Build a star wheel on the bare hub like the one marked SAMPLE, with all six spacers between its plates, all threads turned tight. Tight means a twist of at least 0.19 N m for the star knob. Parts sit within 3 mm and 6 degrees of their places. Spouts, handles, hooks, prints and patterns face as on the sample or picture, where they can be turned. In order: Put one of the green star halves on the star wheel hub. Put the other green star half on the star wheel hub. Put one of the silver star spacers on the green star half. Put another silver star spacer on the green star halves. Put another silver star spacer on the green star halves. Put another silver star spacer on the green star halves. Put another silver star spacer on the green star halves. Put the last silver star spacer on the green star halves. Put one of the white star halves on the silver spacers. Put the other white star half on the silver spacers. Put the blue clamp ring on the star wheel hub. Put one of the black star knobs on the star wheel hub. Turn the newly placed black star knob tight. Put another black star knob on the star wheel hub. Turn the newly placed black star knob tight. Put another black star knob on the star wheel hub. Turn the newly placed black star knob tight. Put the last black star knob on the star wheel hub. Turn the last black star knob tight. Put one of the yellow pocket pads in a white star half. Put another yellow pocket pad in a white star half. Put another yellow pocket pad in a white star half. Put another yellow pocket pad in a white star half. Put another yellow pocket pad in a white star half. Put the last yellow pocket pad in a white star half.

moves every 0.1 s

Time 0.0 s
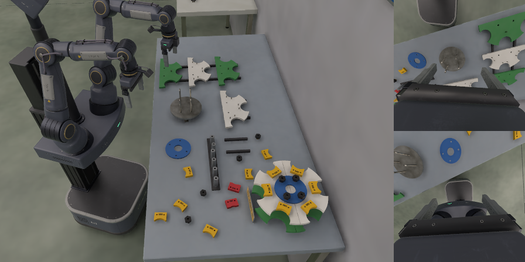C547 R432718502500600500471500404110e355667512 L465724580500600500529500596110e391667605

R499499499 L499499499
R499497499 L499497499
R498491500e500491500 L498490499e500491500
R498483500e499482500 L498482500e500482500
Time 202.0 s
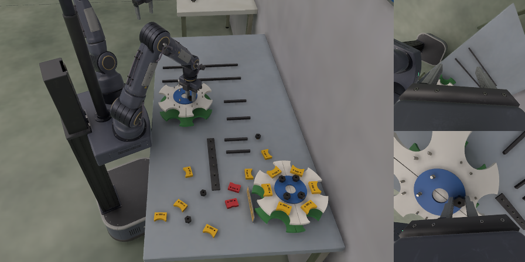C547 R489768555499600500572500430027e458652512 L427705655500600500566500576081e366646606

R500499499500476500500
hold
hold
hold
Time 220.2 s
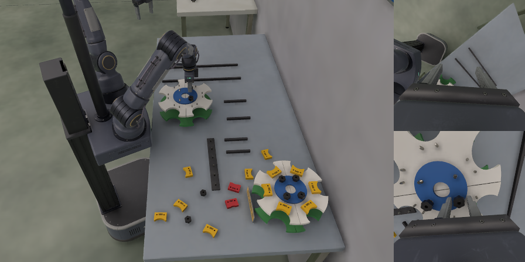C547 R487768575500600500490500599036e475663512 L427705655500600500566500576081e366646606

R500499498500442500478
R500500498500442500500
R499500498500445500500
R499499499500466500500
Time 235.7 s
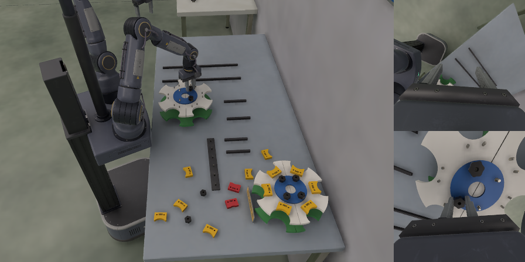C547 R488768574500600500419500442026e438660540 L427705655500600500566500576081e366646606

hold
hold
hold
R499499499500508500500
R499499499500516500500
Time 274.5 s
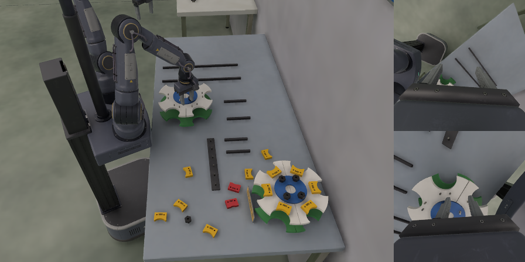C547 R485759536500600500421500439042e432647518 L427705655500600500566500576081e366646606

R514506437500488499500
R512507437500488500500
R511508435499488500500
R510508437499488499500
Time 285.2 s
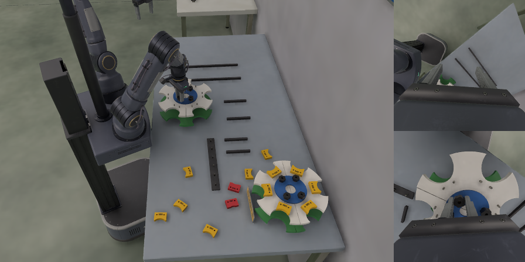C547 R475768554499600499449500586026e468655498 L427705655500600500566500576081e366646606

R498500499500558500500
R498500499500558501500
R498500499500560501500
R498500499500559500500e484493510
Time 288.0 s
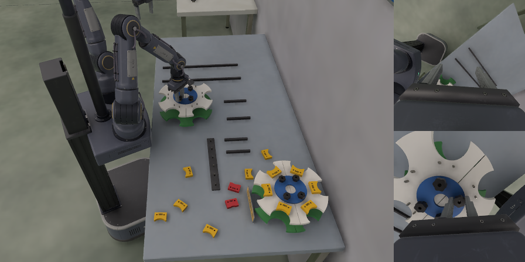C547 R474768554500600499430500429026e430650527 L427705655500600500566500576081e366646606

R500500498500559500500
R500500498499558499500
R500500498500558500510
R500500498500559500500
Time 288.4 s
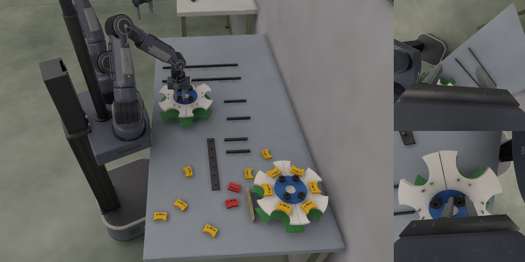C547 R474768554500600499401500511026e421655536 L427705655500600500566500576081e366646606

R499500498499555500500e477519523
R499500498499533500500
hold
hold
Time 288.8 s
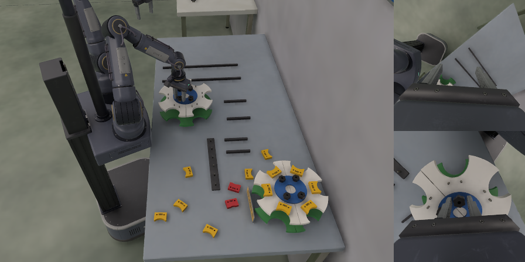C547 R474768554499600499413500549036e415661543 L427705655500600500566500576081e366646606

hold
hold
hold
R499500498500475500500
R500500498501450500500
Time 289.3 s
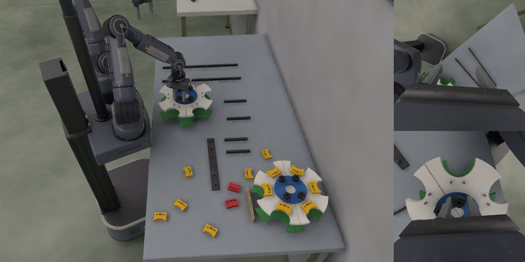C547 R474768554500600498403500525036e416659541 L427705655500600500566500576081e366646606

R500499498501443500500
R500499499500441500500
R499499499500440500500
R500499499500442500500
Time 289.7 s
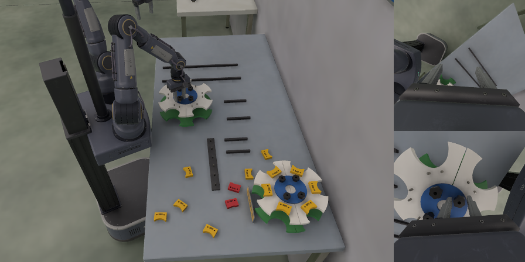C547 R474768554501600499420500440036e426652531 L427705655500600500566500576081e366646606

R500499499500442500500
R499499499500441500500
R499500499501441500500
R500500499501441500500e521495483
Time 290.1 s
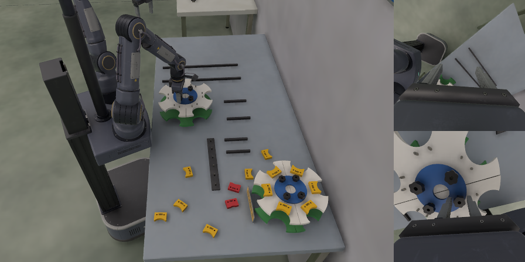C547 R474768554501600500496500400036e436649522 L427705655500600500566500576081e366646606

R500499499500441500500
R499499499500440500500
R499499499500442500500
R499499499500442500500
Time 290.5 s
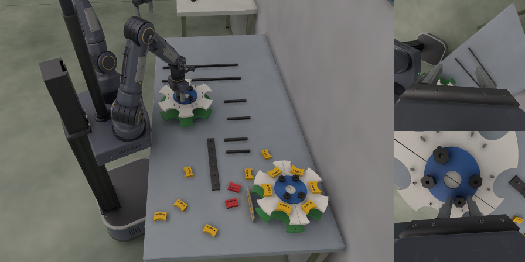C547 R474768554501600501576500435036e444648515 L427705655500600500566500576081e366646606

R499500499500441500500
R500500499500441500500
R500499499500440500500
R499499499501441500500e515503489
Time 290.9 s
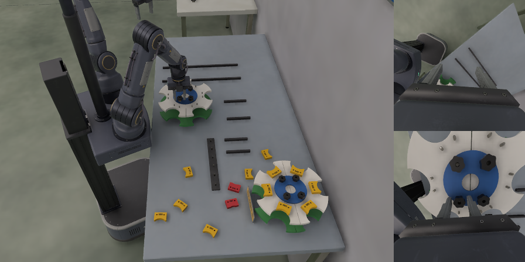C547 R474768554499600501598500520036e453649508 L427705655500600500566500576081e366646606

R499500498500442500500
R499500498500442499500
R500499499501442500500
R499499499500441500500
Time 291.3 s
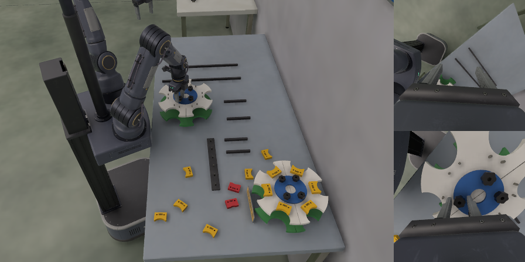C547 R474768554499600500546500589036e460651503 L427705655500600500566500576081e366646606

R500500499500442500500
R499500499500442500500
R499500499500441500500
R499499498500440500478e511506493
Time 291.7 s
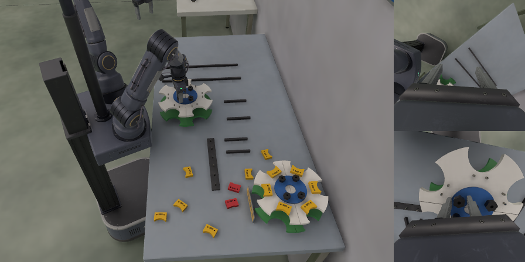C547 R474768554499600499460501591036e466654500 L427705655500600500566500576081e366646606

R500499498501440500500
R500500499501446500500
R500500499500466500500
R499499499500489500500
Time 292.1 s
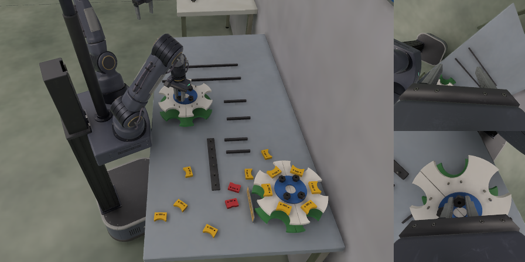C547 R474768554499600499413500549027e471656497 L427705655500600500566500576081e366646606

R499499499
hold
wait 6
R499499499500525500500
R498499499500550500500
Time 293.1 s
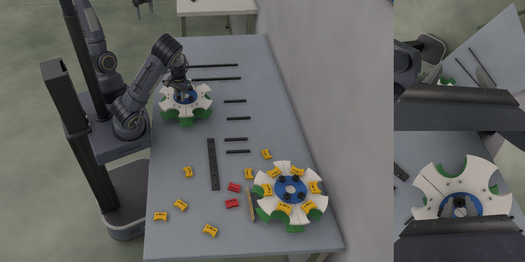C547 R474768554499600499422500562027e470656497 L427705655500600500566500576081e366646606

R498499499500557500500
R498499499500558500500
R498499499500559500500e484493510
R498499499500558500500
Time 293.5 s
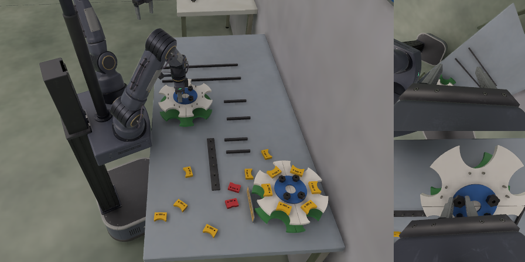C547 R474768554499600500498500600027e464653501 L427705655499600500566500576081e366646606

R498499500500559500500
R498499500500560501500
R498499500500559501500
R498499500500560500500
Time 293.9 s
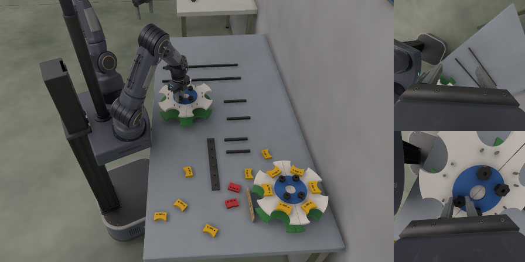C547 R474768554499600501577500564027e458650505 L427705655500600500566500576081e366646606

R498499500500559500500e482495513
R499499500500559500500
R499499500501559500500
R499499500501559500500
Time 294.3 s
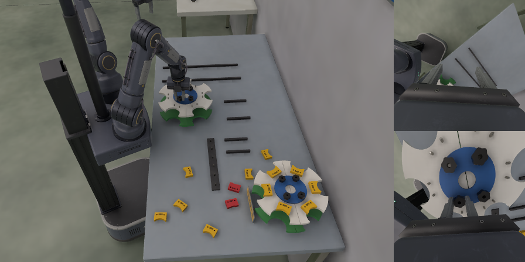C547 R474768554500600501598500479027e450648510 L427705655500600500566500576081e366646606

R499499500501558500500e480498515
R499499500501559500500
R499499500501559500500
R499499500501559500500
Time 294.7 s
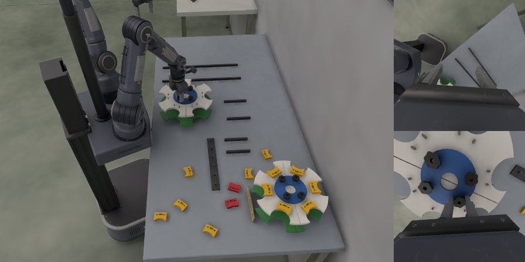C547 R474768554501600500544500410027e442648517 L427705655500600500566500576081e366646606

R499499499501558500500
R499499499501558500500
R499499499500558500500e476506520
R499499499500559500500
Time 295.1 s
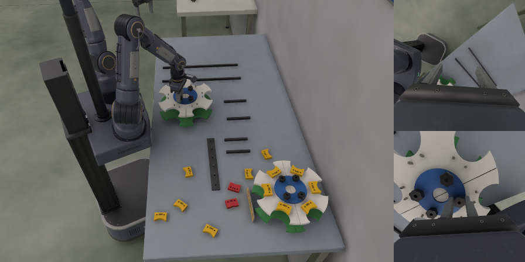C547 R474768554501600499458500409027e432650525 L427705655499600500566500576081e366646606

R499499499500559500500
R499499499500559500500
R499499499500558499500
R499499499500559499510
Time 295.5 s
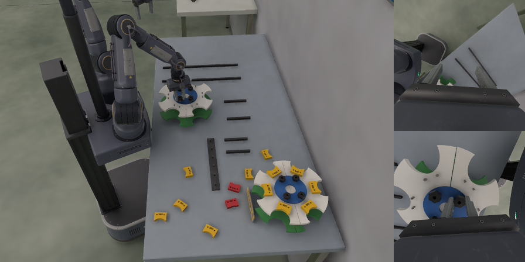C547 R474768554500600499403500476027e423654534 L427705655500600500566500576081e366646606

R499499499500559500500
R499499499500555500500
R499499499500533499500
R499500498500512500500
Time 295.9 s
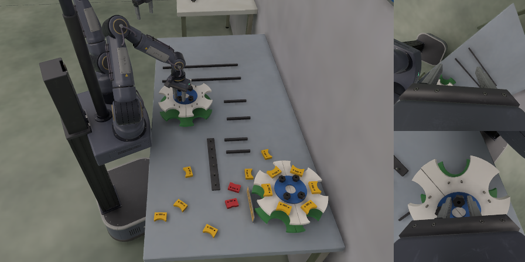C547 R474768555500600499412500548037e415660541 L427705655500600500566500576081e366646606

hold
hold
hold
hold
hold
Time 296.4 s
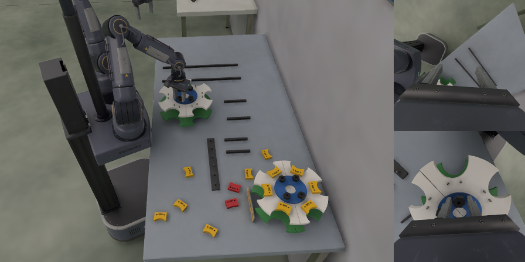C547 R474768554499600499413500549037e416660542 L427705655500600500566500576081e366646606

hold
hold
R500500498
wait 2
R500499498500475499500e505495494
R500499498500450499500
R500499499500442500500
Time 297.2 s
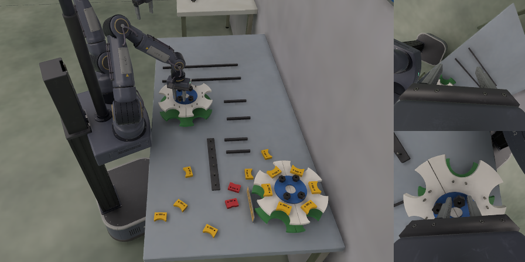C547 R474768554500600499401500514037e418657538 L427705655500600500566500576081e366646606

R500499499500441500500
R500499499500441500500
R499499499500442500500
R499499499500441500500
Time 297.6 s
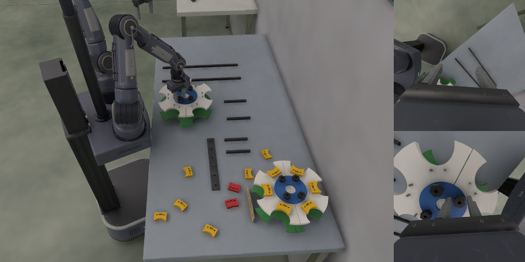C547 R474768554501600499427500432037e428651529 L427705655500600500566500576081e366646606

R500499499500441500500
R500500499500441500500
R499500499500442500500
R499499499500441500500
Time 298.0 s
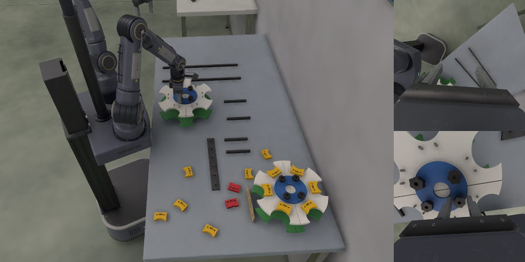C547 R474768554501600500508500400037e438649520 L427705655500600500566500576081e366646606

R500499499500442500500e519498485
R500499499500442500500
R499499499500441500500
R499500499500442500500
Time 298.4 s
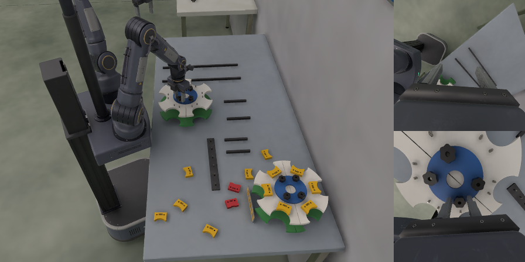C547 R474768554501600501583500445037e447648513 L427705655500600500566500576081e366646606

R499500498500442500500
R499499499500442500500
R499499499500441500500
R500500499500440500500e515504490
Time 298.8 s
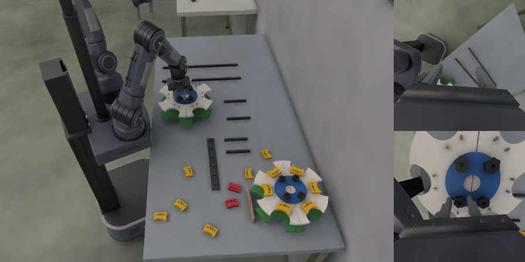C547 R474768554499600501596500529037e455649507 L427705655500600500566500576081e366646606

R500500498500440500500
R499499499500441500500
R499499499500441500500
R499500499501441500500
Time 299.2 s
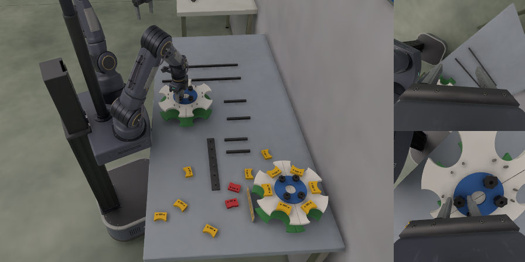C547 R474768554499600500536501593037e462652503 L427705655500600500566500576081e366646606

R499500498501441500500
R500500498500441500500
R500499499500442500478e511506495
R499499499500441500500
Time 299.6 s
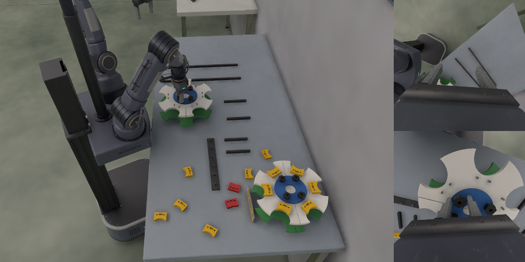C547 R475768554499600499449500586037e468655499 L427705655500600500566500576081e366646606

R499500499500445499500
R500500499500466500500
R500500499501488500500
hold
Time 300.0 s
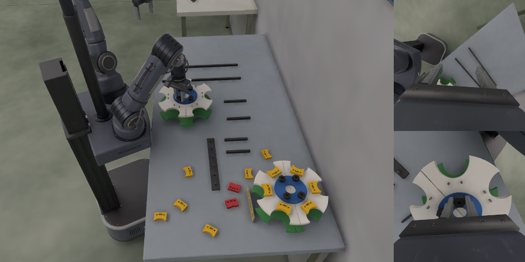C547 R474768554500600499413500549027e471656497 L427705655500600500566500576081e366646606

hold
hold
hold
R499500499500525500500
R499500499500550500500
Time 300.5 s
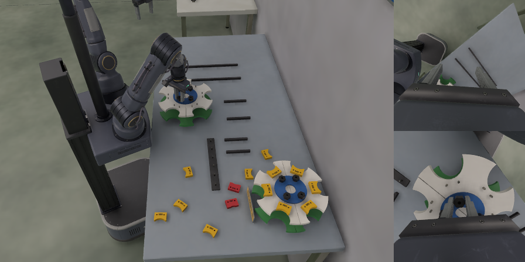C547 R474768554499600499429500570027e470656497 L427705655500600500566500576081e366646606

R499500499500558500500
R499500499500558500500
R499500499500560500500
R499500499501558500500
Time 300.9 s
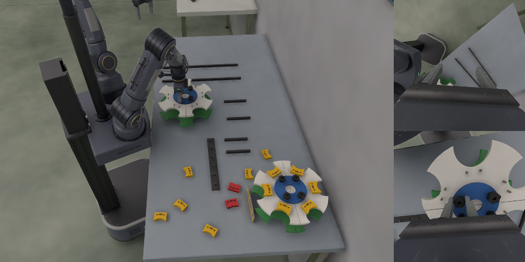C547 R474768554499600500510501599027e464653501 L427705655500600500566500576081e366646606

R499500499501558500500e484493510
R500500499500558500500
R500500499501559500500
R499500499501559500500
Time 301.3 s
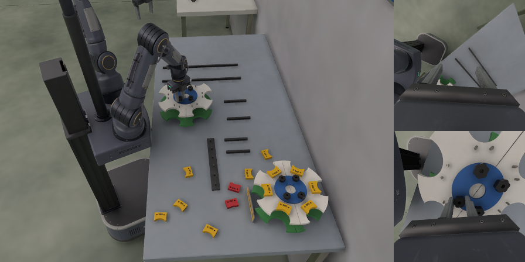C547 R474768554499600501584500555027e458650505 L427705655500600500566500576081e366646606

R499500499500558500500
R499500499500559500500
R499500499501560500500e480497514
R499500499500559500500
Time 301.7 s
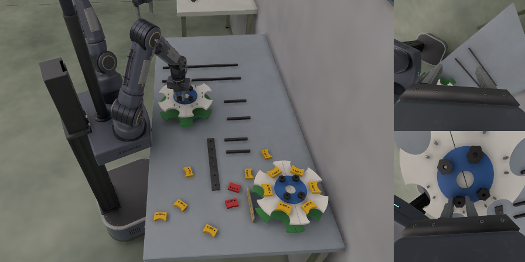C547 R475768554500600501595500469027e450649510 L427705655499600500566500576081e366646606

R499500499500560500500
R499500499500559500500
R499500499500558500500
R499500499500559500500
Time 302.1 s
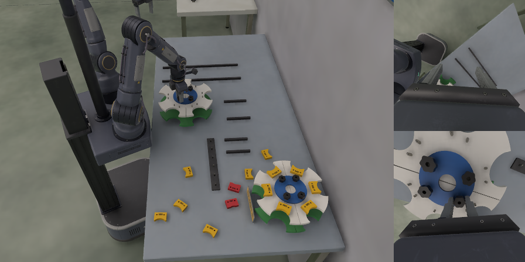C547 R475768554501600500535500406027e442648517 L427705655500600500566500576081e366646606

R499500499500559500500
R499500499500559500500
R499500499500560500500e476506522
R499500499500558500500
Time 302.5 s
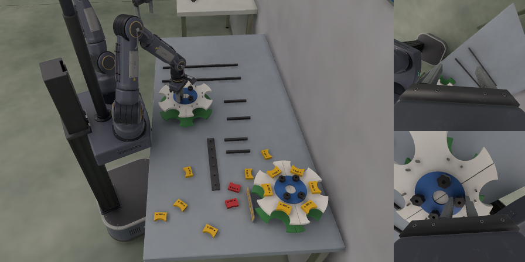C547 R475768554501600500447500415027e432650525 L427705655500600500566500576081e366646606

R499500499500558500500
R499500499500558500500
R499500499500559500500
R499500499500559500510
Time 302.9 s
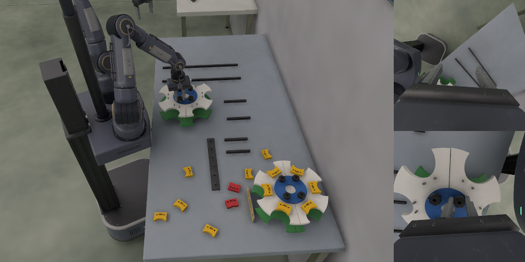C547 R474768554500600499401500488027e423654534 L427705655500600500566500576081e366646606

R499500499500559500500
R499500499500555500500
R499500499500534500500
R500500499500511500500
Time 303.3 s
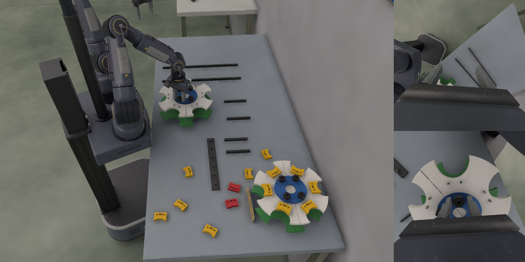C547 R474768554500600499413500549037e416660542 L427705655500600500566500576081e366646606

hold
hold
R499500498
hold
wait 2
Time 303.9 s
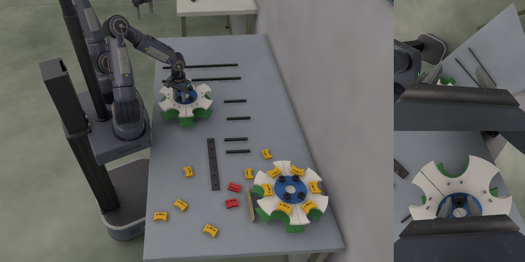C547 R474768554500600499413500549037e416660542 L427705655500600500566500576081e366646606

R500500498500477500500e506495494
R500500498500454500500
R500499498500446500500
R499499499500444500500
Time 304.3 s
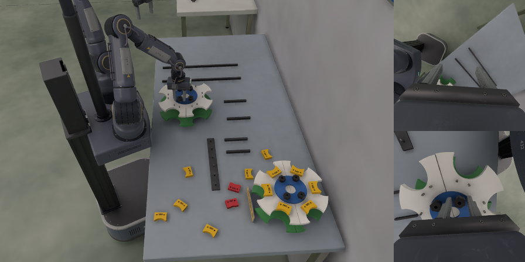C547 R475768554500600498400500496037e421656537 L427705655500600500566500576081e366646606

R499499499500445500500
R500499499500446500500
R500499499500445500500
R500499499500446500500
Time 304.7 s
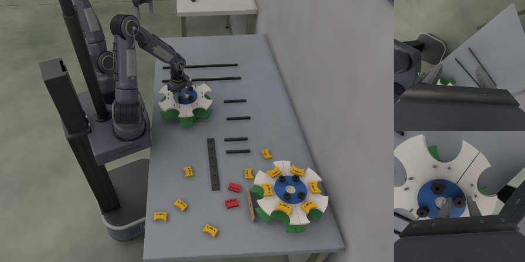C547 R475768554501600499436500423037e430651528 L427705655500600500566500576081e366646606

R499499499500445500500
R499500499500446500500
R499500499500445500500e519497485
R500499499500445500500
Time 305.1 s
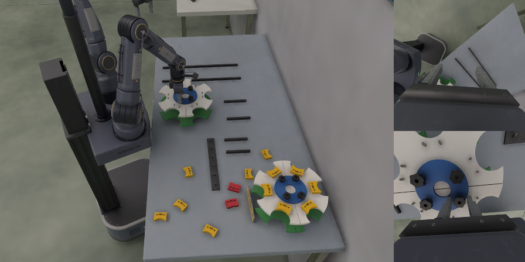C547 R474769554502600500515500401037e439649520 L427705655500600500566500576081e366646606

R499499499500445500500
R499499499500445500500
R499499499500445500500
R500500499500445500500
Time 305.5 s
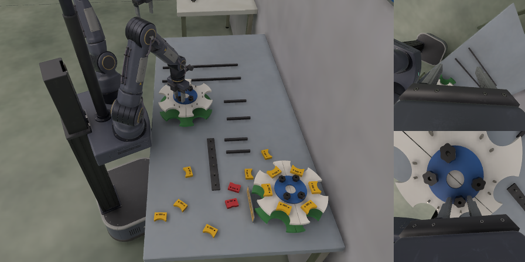C547 R474768554501600501583500444037e447648513 L427705655500600500566500576081e366646606

R500500499500445500500
R499499498500446500478e515502490
R499499498500446500500
R499500499500449500500
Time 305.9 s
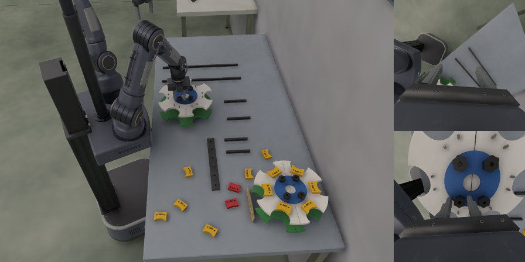C547 R474768554500600501597500525037e454649508 L427705655500600500566500576081e366646606

R500500499500469500500
R500499499500489500500
R499499499
R499499499500500500500
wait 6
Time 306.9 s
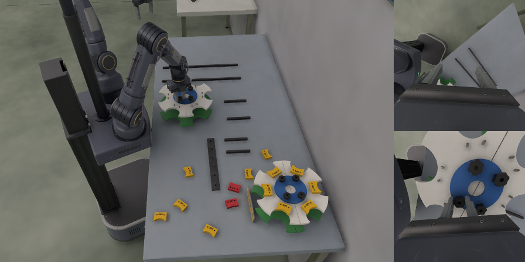C547 R474768554499600501586500551027e457650506 L427705655500600500566500576081e366646606

R499499499500523500500
R499499499500547500500
R499499500500555500500
R499499500500556500500
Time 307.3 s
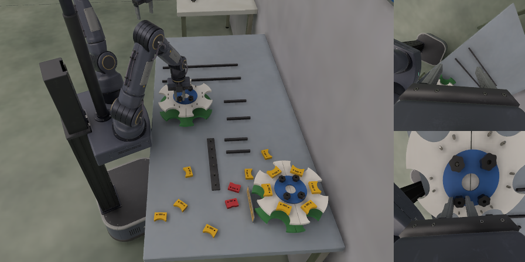C547 R474768554500600501600500498027e453649509 L427705655500600500566500576081e366646606

R499499499500555500500e480498514
R499499499500555500500
R499499499500555500500
R499499499500555500500
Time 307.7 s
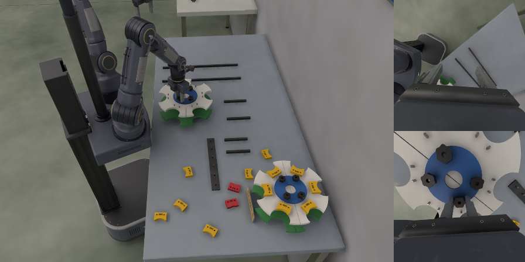C547 R475769554501600501565500424027e444648515 L427705655500600500566500576081e366646606

R499499499500555500500
R499499499500555500500
R499499499500555500500
R499499499500554500500e478505519
